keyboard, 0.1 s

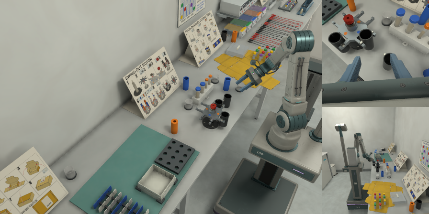R 464 1083 1316, -72 68 -10, -15 -1 99, 59. Base. Camera 2083, -1 69 72, 100 1 0

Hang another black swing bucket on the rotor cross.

B -29 0 0.0
